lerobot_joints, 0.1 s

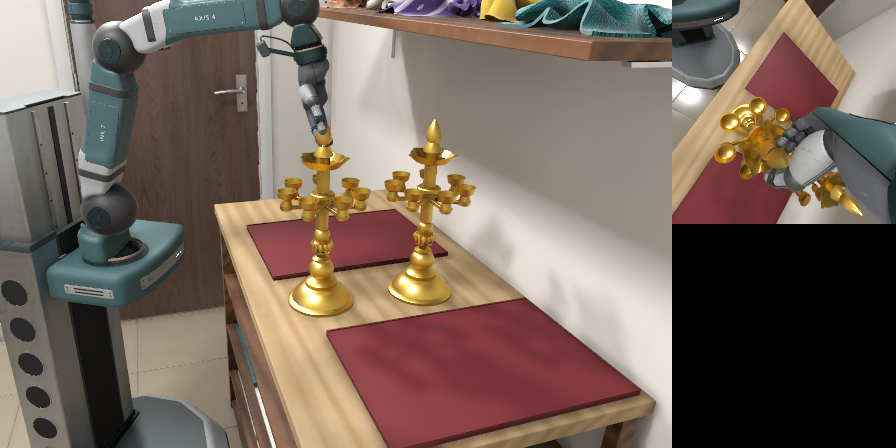R joints -8 5 78 83 -101, 522 28 365, 39 -54 -75, -11 78 -62, 39, tips 15 20 125, 21 74 125, 4 74 125. Torso joints 472. Base. Camera 743 -1002 619, -17 91 -39, 98 19 3
{"j1.pos": -7.9, "j2.pos": 4.7, "j3.pos": 77.7, "j4.pos": 83.3, "j5.pos": -101.0, "grip.pos": 40, "thumb_x.pos": 15.1, "thumb_y.pos": 19.9, "thumb_z.pos": 124.6, "index_x.pos": 21.0, "index_y.pos": 73.6, "index_z.pos": 125.0, "middle_x.pos": 3.8, "middle_y.pos": 74.0, "middle_z.pos": 125.2, "t1.pos": 472.4, "forward.pos": 0.0, "left.pos": 0.0, "turn_left.pos": 0.0}

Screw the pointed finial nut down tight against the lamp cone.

{"j1.pos": -7.6, "j2.pos": 6.4, "j3.pos": 75.3, "j4.pos": 90.5, "j5.pos": -128.3, "grip.pos": 40, "thumb_x.pos": 15.3, "thumb_y.pos": 19.9, "thumb_z.pos": 124.3, "index_x.pos": 21.0, "index_y.pos": 73.7, "index_z.pos": 125.0, "middle_x.pos": 3.8, "middle_y.pos": 73.2, "middle_z.pos": 124.8, "t1.pos": 472.5, "forward.pos": 0.0, "left.pos": 0.0, "turn_left.pos": 0.0}
